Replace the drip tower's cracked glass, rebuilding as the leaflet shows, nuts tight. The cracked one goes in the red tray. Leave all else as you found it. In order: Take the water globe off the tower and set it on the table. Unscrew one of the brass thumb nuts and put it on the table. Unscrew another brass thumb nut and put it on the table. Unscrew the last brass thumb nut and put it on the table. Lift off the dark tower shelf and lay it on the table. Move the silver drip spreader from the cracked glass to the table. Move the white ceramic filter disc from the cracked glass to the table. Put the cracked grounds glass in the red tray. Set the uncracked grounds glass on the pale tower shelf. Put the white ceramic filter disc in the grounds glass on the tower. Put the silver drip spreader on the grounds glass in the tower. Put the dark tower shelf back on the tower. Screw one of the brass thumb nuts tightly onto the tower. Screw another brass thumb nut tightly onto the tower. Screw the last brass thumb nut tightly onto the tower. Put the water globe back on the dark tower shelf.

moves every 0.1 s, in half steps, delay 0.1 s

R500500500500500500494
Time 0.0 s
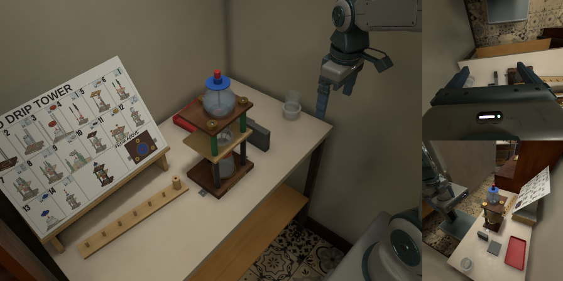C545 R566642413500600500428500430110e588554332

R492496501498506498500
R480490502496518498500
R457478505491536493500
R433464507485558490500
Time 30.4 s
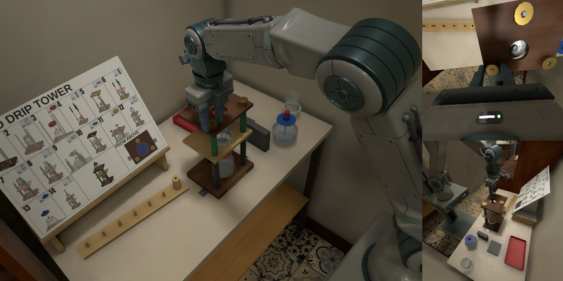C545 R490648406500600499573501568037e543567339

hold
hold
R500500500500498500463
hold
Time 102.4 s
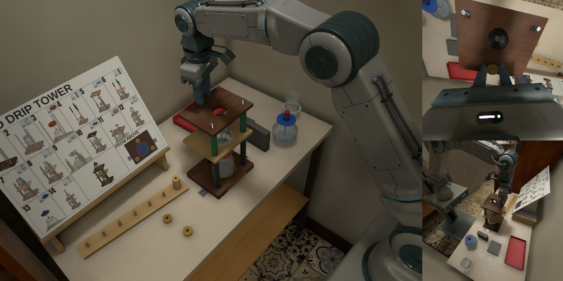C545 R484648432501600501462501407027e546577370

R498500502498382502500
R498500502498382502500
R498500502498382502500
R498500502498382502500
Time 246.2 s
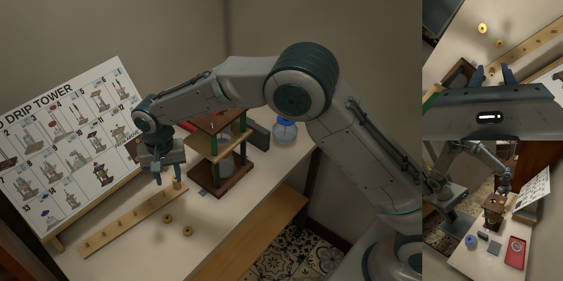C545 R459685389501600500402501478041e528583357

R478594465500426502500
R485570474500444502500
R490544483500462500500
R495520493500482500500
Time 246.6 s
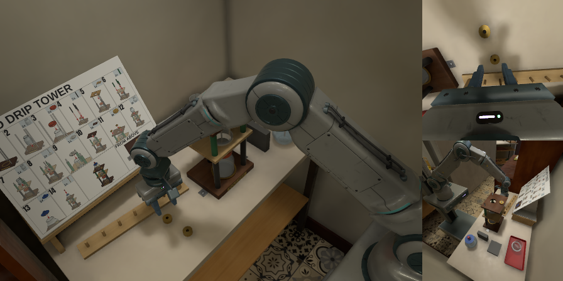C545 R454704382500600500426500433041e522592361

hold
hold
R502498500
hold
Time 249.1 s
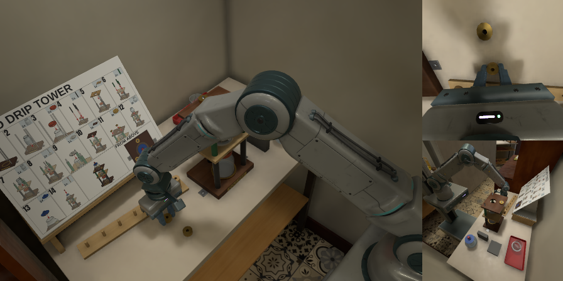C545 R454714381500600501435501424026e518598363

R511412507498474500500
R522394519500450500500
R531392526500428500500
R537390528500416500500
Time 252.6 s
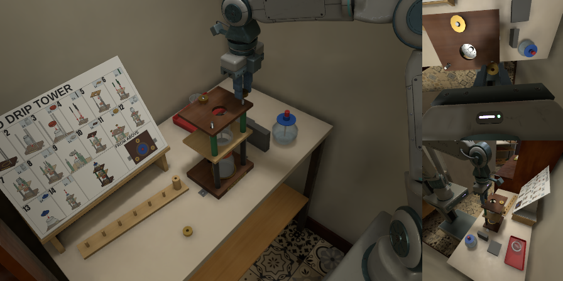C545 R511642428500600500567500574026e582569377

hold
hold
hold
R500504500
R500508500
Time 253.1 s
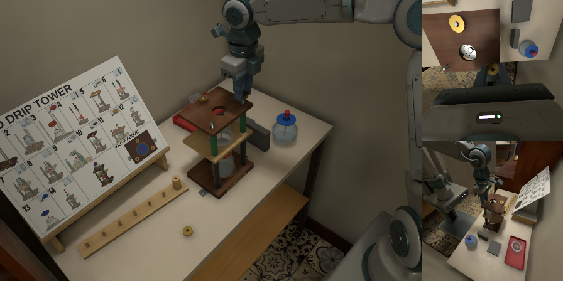C545 R511643428499600500567501574026e582569377

R500512500
R500516500
R500516500
R500514500
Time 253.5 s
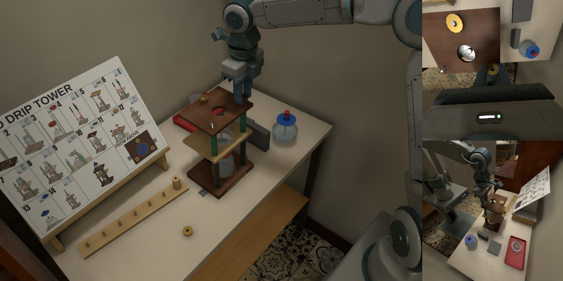C545 R511646428500600500567501574026e582570378

R500508500
R500504500
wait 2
R500504500500546500500
R500504500500592500500
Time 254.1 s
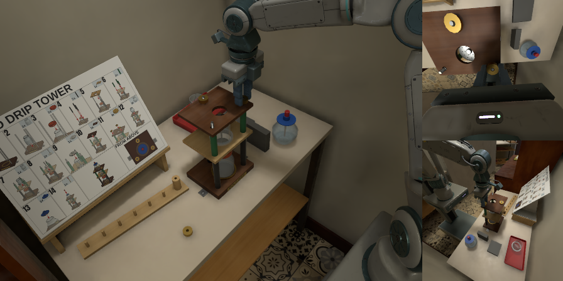C545 R511647428500600500567500574026e582570378

R500504500500616500500
R500504500500618500500
R500504500500620500500
R500502500500620500500
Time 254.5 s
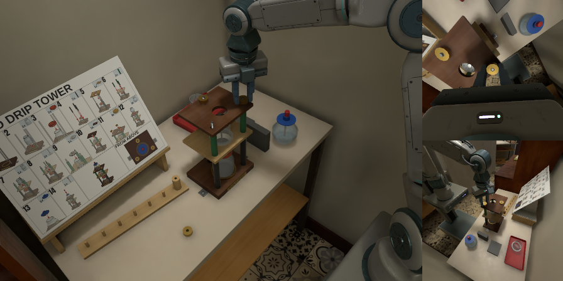C545 R511647428499600500599501512026e578568374

R500502500500620500500
R500502500500618500500
R500502500500618500500
R500502498500618500500
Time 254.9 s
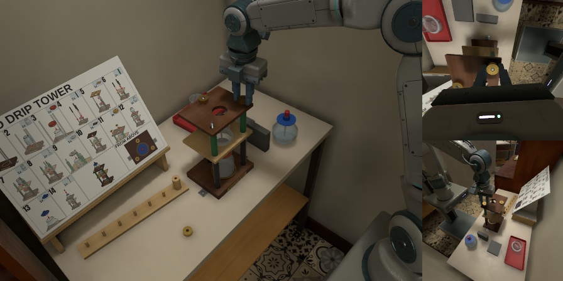C545 R511647428499600500576501435026e575566370

R500502498500618500500
R500502498500618500500
R500502498498618500500e489500493
R500502498498618500500
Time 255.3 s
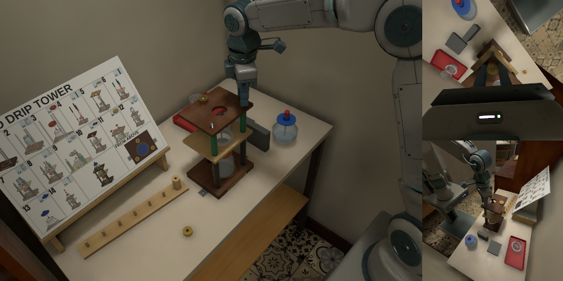C545 R511647428500600501503501400026e571565366

R500502498500618500500
R500502498498618500500
R500502498498618500500
R500502498498618500500
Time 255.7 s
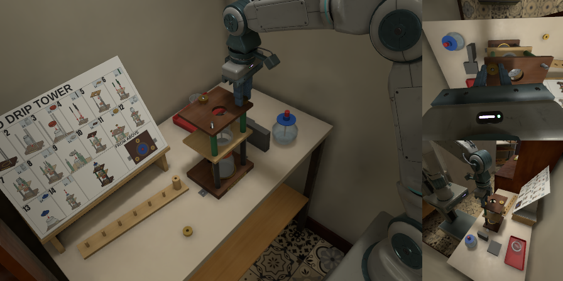C545 R511647428500600501428500430026e569565364

R500502498498618500500
R500500498498618500500
R500500498498618500500
R500500498498618500500
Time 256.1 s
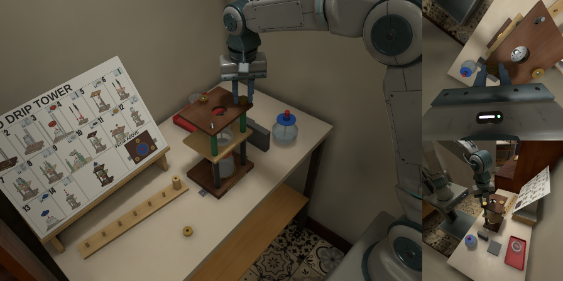C545 R511647428500600500400500496026e566564362

R500500498498618500500
R500500498498618498500
R500500496498618498500
R500500496498618500500
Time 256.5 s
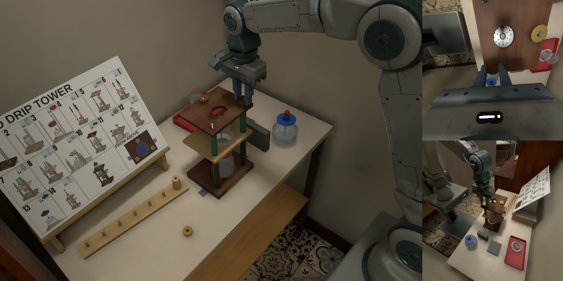C545 R511647428500600500437500578026e563564360

R500500496498618500500
R500500496498618500500
R500500496498618500500
R500500496498612500500e490502497
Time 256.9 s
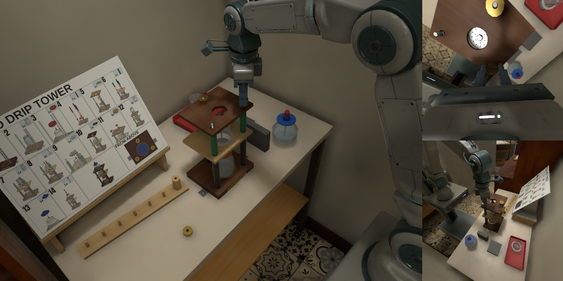C545 R511647428499600501515499599026e560564357

R500500496496584500500
R500500498496554500500
R500500498498538500500
R500502496498534500500e479502488
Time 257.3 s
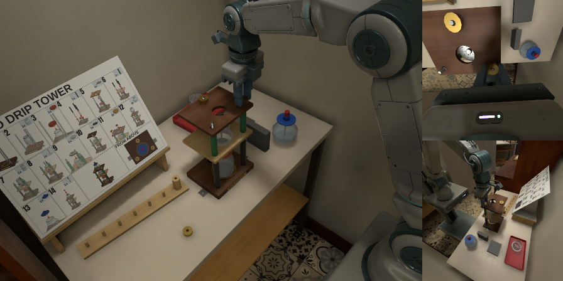C545 R511647428500600500569500572026e558565356

R500504496498534500500e453508473
R500504498498534500500e432516462
R500504498498530502500e430522462
R500502498498518502500
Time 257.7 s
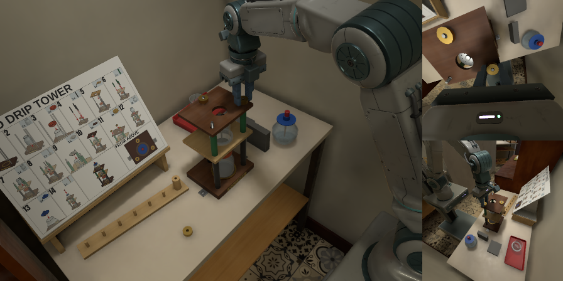C545 R511647428500600500585500553026e551566352

hold
hold
R500502498500498500511
hold
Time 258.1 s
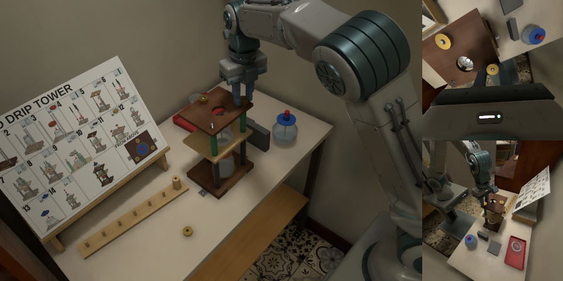C545 R511647428500600500589500546026e545568349

R500502498
hold
R500500500500490502500
R500500500500450502500
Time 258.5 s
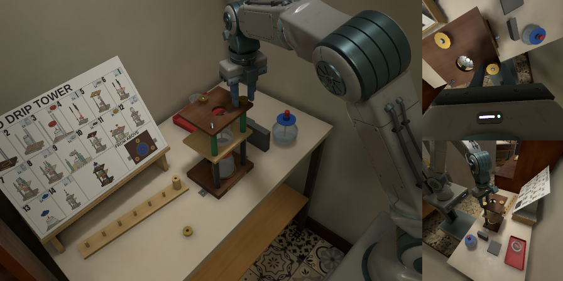C545 R511647428500600500589500546037e545568349

R500500500500408500500
R502498502500386500500
R500498500500382502500
R500500500500382502500
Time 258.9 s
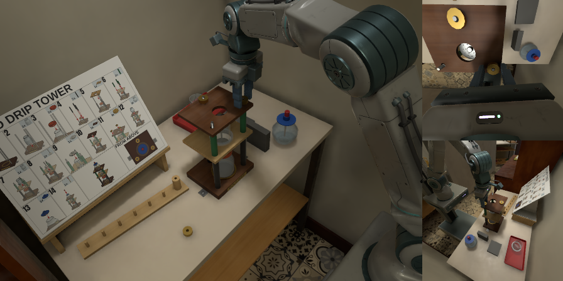C545 R511647428500600500561500579037e548567351

R500500500502382502500
R500500500502382502500
R500500498500382500500
R500500500500382500500
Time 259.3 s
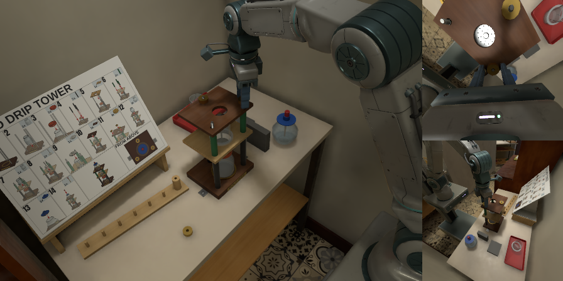C545 R511647428500600500473500596037e553565353

R500500500500382502500
R502498500500384502500
R502500500502384500500
R498500500502382500500
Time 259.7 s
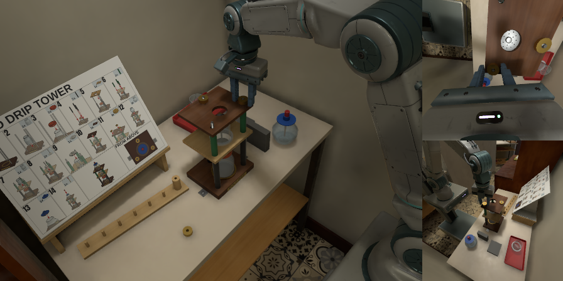C545 R511647428500600500411500545037e556565355

R500500500500382500500
R502498500500382500500
R500500500500382502500
R500500500500382502500
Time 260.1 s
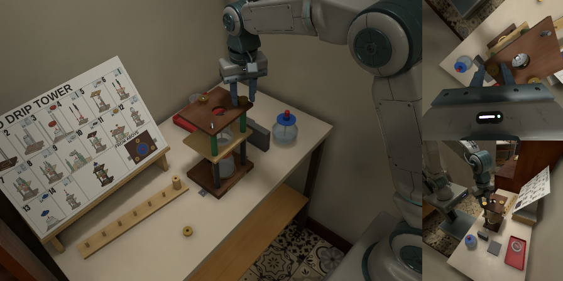C545 R511647428501600500406501465037e559564357

R500500500500382500500
R500500500500382500500
R500500500500382500500
R500500500500382500500
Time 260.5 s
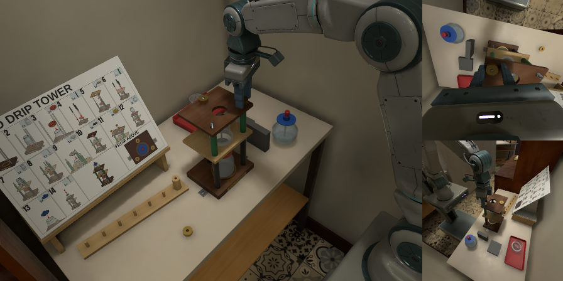C545 R511647428500600500463500407037e562564359

R500500500500382500500
R500500500500384502500
R502500500500384502500
R500500500500382500500
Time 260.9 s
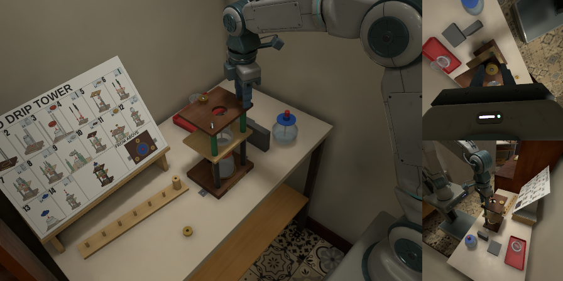C545 R511647428500600500543500410037e565564362

R500500500502382500500
R500500500500382502500
R502500500500382502500
R500500500500382500500
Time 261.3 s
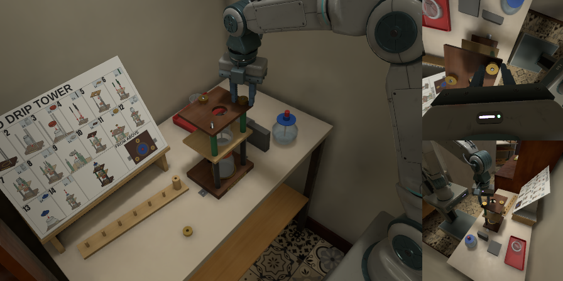C545 R511647428500600500596500471037e568564364

R498500500500390500500
R500500500500416500500
R500500500500444500500
R500500500500460500500
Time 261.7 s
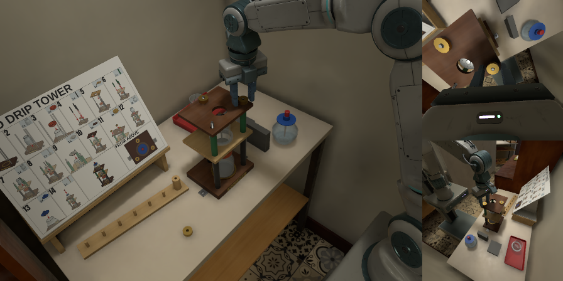C545 R511647428500600500590500543037e570565366

R500502500500462500500e516504516
R500502500500462500500e542512539
R502500500500464500500e558522557
R502498502500478500500e545518543
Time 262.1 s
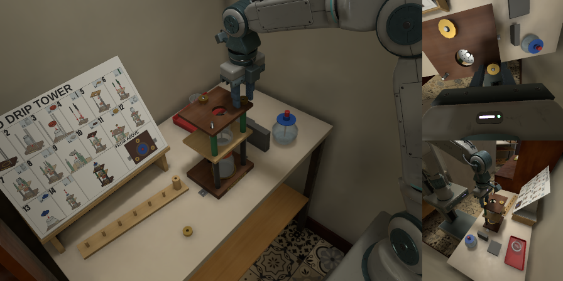C545 R511648427500600500575500567037e574566370

R500498500
R496498498500498500500
hold
hold
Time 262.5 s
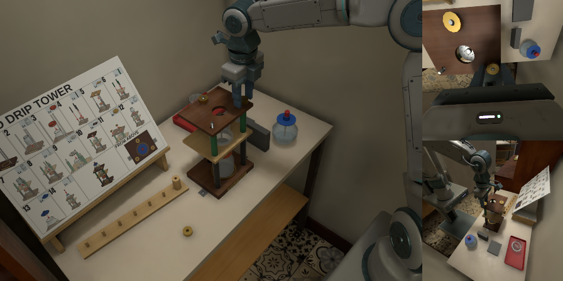C545 R511647428500600500567500574037e580568375

R500500500500500500463
hold
hold
hold
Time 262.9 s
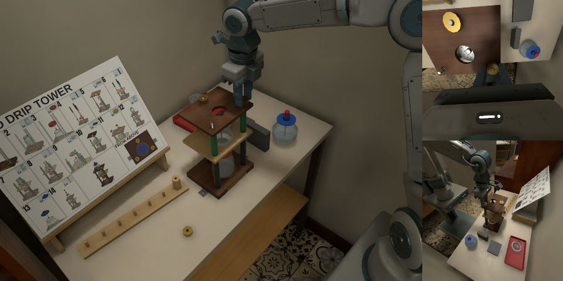C545 R511647428500600500567500574027e580568375

R500500498500506500500
R500500498500542502500
R500500498500584500500
R500500498500612500500
